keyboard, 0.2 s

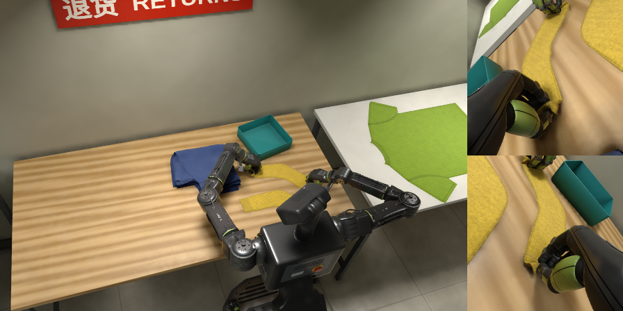R 518 1659 1209, -4 100 4, -74 -6 67, 0, tips 16 47 119, 20 60 124, 4 60 123, -12 60 122, -28 62 110. L 220 1659 1279, 5 100 2, -97 5 -25, 0, tips 17 -45 120, 21 -60 124, 4 -60 123, -12 -61 121, -28 -63 110. Base. Camera 1673, 6 77 64, 100 -8 0

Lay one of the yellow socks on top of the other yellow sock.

R> f1 w1 thumb 0 2 -1 index 0 -2 -1 middle 0 -2 0 ring 0 -1 0 little 0 -2 0 L> d1 w1 thumb 0 -2 -1 index 0 1 0 middle 0 2 0 ring 0 3 0 little 0 2 0
